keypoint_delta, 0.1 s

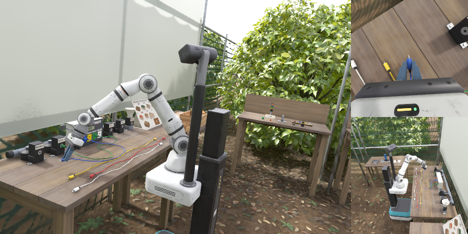R -509 546 1274, -34 90 -27, -63 0 78, 12. Base. Camera 620, 2 21 98, 99 -11 0

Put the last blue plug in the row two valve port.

R488493498475501528498501514 B500500500
